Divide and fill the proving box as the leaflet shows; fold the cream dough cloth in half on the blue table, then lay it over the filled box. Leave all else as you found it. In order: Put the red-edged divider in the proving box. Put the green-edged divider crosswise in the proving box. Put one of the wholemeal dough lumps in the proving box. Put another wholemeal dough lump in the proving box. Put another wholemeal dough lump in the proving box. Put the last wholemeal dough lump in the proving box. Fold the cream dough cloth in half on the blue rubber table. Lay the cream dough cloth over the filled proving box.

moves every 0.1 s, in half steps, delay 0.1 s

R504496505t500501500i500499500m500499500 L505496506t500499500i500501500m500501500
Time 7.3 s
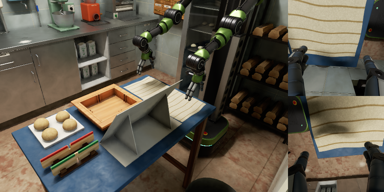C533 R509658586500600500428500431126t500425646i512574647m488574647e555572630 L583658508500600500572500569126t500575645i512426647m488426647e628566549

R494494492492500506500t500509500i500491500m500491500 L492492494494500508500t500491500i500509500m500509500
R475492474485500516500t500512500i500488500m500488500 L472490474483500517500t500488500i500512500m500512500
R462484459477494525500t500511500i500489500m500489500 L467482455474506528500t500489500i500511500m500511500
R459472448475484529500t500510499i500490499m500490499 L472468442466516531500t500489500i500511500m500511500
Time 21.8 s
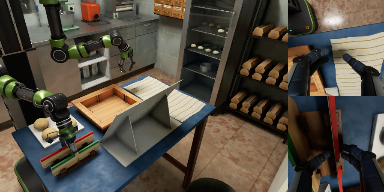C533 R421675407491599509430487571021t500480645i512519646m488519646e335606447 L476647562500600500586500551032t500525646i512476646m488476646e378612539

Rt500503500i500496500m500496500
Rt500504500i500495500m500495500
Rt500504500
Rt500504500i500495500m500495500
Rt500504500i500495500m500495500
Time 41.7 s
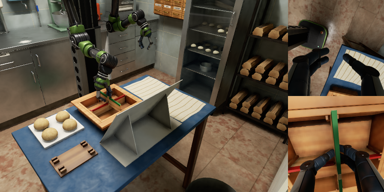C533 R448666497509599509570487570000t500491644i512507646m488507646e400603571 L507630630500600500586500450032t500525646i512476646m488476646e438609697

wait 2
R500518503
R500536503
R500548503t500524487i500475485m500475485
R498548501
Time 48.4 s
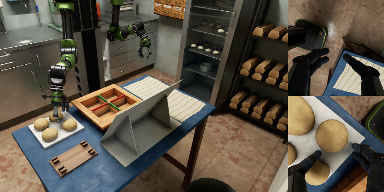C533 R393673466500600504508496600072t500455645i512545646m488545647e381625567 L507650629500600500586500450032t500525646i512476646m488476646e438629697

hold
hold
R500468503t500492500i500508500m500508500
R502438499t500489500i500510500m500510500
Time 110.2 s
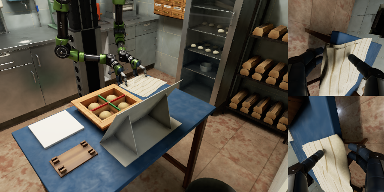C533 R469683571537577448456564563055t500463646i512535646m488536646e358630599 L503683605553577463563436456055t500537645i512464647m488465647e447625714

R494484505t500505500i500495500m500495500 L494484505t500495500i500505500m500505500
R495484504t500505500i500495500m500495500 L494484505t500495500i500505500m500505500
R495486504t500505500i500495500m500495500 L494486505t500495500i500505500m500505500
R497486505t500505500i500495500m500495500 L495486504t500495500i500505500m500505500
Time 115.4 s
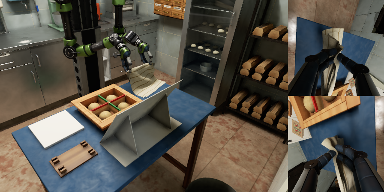C533 R481644554528587460450549571000t500493647i512507648m488506648e376632602 L515645588541587472571450451000t500508647i512493648m488493648e450631689

R558414414507502505500 L559424415505500506500
R558414414505502503500 L559424415505500506500
R559412415505500503500 L559424415504500505500
R559414415505500503500 L561424417502500506500
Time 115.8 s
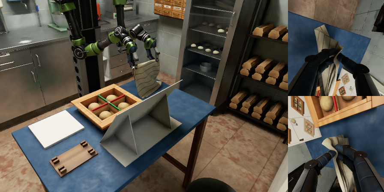C533 R491630539525590463449544574000t500493647i512507648m488506648e396629595 L525632573537590475573456449000t500508647i512493648m488493648e460630666

R559414415505500503500 L559424415502502506500
R558414414505500503500 L559424415502502506500
R558412414505500503500 L559424415505500506500
R557414415505500503500 L559424415505500506500
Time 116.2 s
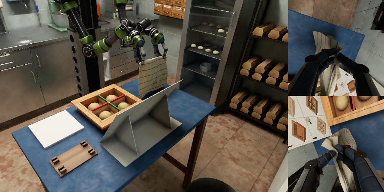C533 R502616525523591467448541575000t500494647i512507648m488506648e414621585 L536620559533591477575459447000t500508647i512493648m488493648e471624646

R558414417505500503500 L559424415504500505500
R556416418505500503500 L559426418502500506500
R550424426 L553434429501500504500
R542436441503500503500 L543444443501500504500
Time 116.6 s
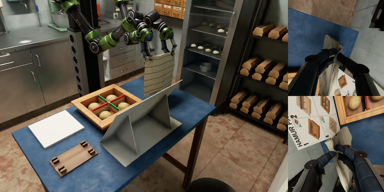C533 R512602510521593470447536576000t500494647i512507648m488506648e429609573 L546608544530593480576464446000t500508647i512493648m488493648e481611628

R524458464 L526464465
hold
R500492497
hold
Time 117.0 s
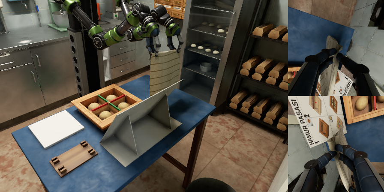C533 R517594502519594472446534577000t500494647i512507648m488506648e437599567 L552601536528594481577466446000t500508647i512493648m488493648e487602620

L498498501
hold
hold
hold
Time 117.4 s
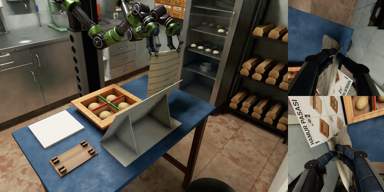C533 R517594502519594471446535577000t500494647i512507648m488506648e437599567 L552601536528594480577466446000t500508647i512493648m488493648e487602620

hold
hold
hold
hold
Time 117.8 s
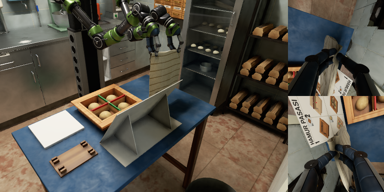C533 R517594502519594471446535577000t500494647i512507648m488506648e437599567 L552601536528594480577466446000t500508647i512493648m488493648e487602620

hold
hold
hold
hold
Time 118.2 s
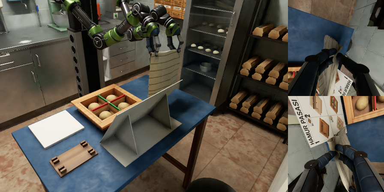C533 R517594502519594471446535577000t500494647i512507648m488506648e437599567 L552601536528594480577466446000t500508647i512493648m488493648e487602620

hold
hold
hold
hold
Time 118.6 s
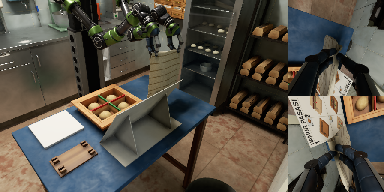C533 R517594502519594471446535577000t500494647i512507648m488506648e437599567 L552601536528594480577466446000t500508647i512493648m488493648e487602620

hold
hold
hold
hold
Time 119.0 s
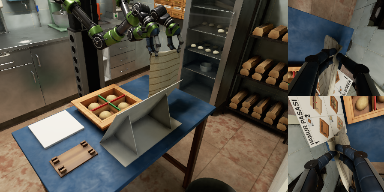C533 R517594502519594471446535577000t500494647i512507648m488506648e437599567 L552601536528594480577466446000t500508647i512493648m488493648e487602620

hold
hold
hold
hold
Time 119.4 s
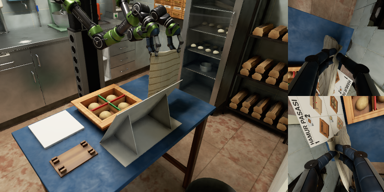C533 R517594502519594471446535577000t500494647i512507648m488506648e437599567 L552601536528594480577466446000t500508647i512493648m488493648e487602620

hold
hold
hold
hold
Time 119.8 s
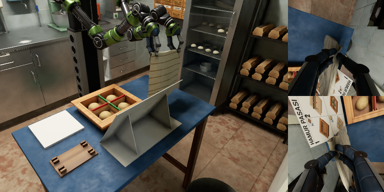C533 R517594502519594471446535577000t500494647i512507648m488506648e437599567 L552601536528594480577466446000t500508647i512493648m488493648e487602620

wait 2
B500497500
B501489500
B502478500
L492498496502500499500 B502467501
